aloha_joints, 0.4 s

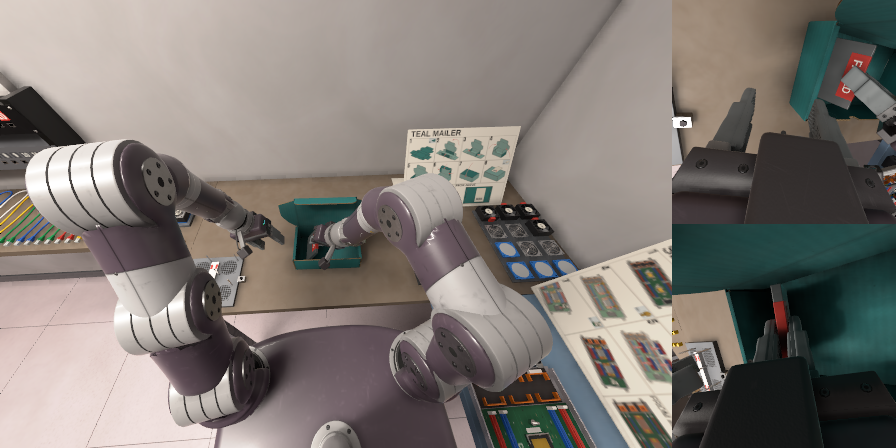R joints -21 1 56 97 121 19 -86, 442 25 910, 43 47 -77, -5 -84 -54, 13. L joints 8 26 -8 130 40 33 -43, 415 161 961, 14 -34 -93, -2 -94 34, 60. Torso joints 673. Base. Head -5 52. Camera 17 -6 1542, 61 -5 -79, -9 -100 0
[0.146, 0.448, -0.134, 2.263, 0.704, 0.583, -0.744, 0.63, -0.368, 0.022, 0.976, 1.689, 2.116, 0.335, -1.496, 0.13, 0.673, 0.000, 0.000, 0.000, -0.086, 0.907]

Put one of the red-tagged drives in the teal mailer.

[0.146, 0.448, -0.134, 2.262, 0.704, 0.583, -0.744, 0.63, -0.370, 0.021, 0.994, 1.676, 2.130, 0.341, -1.507, 0.00, 0.673, 0.000, 0.000, 0.000, -0.085, 0.906]
